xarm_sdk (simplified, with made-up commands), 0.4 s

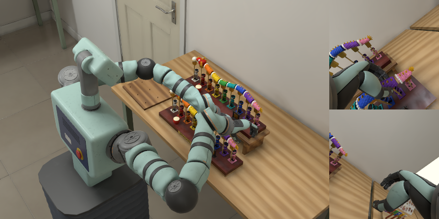R 399 -403 362, 32 -12 -94, 88 -32 34, 39, tips 12 14 104, 20 65 105, 6 65 105. L 503 -212 165, -6 -21 -98, -100 1 6, 19, tips 12 -23 105, 19 -55 105, 5 -55 105. Base. Camera -403 -1031 1381, 44 60 -67, 80 -60 -2
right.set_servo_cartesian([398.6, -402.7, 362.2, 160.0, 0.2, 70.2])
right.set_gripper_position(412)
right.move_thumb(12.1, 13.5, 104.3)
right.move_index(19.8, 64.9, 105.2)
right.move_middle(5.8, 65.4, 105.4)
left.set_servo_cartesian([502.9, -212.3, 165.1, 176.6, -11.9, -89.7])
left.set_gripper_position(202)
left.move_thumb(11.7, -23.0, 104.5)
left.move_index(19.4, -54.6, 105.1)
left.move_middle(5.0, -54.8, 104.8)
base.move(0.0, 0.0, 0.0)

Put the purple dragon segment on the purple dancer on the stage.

right.set_servo_cartesian([398.9, -402.6, 362.1, 160.0, 0.3, 70.2])
right.set_gripper_position(416)
right.move_thumb(12.2, 13.3, 104.3)
right.move_index(19.8, 65.1, 105.2)
right.move_middle(5.8, 65.5, 105.4)
left.set_servo_cartesian([502.8, -212.2, 164.8, 176.6, -11.9, -89.7])
left.set_gripper_position(229)
left.move_thumb(11.7, -21.9, 104.5)
left.move_index(19.4, -55.7, 105.0)
left.move_middle(5.1, -57.0, 104.9)
base.move(0.0, 0.1, 0.0)
